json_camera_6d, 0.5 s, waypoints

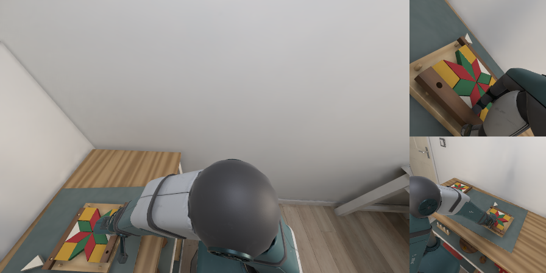R -340 354 525, -10 60 79, -99 -10 -5, 10, tips 15 29 124, 15 64 126, 7 44 69. Base. Camera 680, 0 -71 -71
{"arm": {"position": [-0.340, 0.354, 0.525], "rotation": [-0.051, 0.793, -0.607, -0.994, -0.100, -0.047], "gripper": 0.010, "thumb": [0.015, 0.029, 0.124], "index": [0.015, 0.064, 0.126], "middle": [0.007, 0.044, 0.069]}, "base": [0.000, 0.000, 0.000]}

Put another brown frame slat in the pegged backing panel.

{"arm": {"position": [-0.342, 0.359, 0.529], "rotation": [-0.058, 0.788, -0.613, -0.994, -0.105, -0.041], "gripper": 0.000, "thumb": [0.015, 0.033, 0.123], "index": [0.015, 0.060, 0.125], "middle": [0.007, 0.044, 0.069]}, "base": [0.000, 0.000, 0.000]}
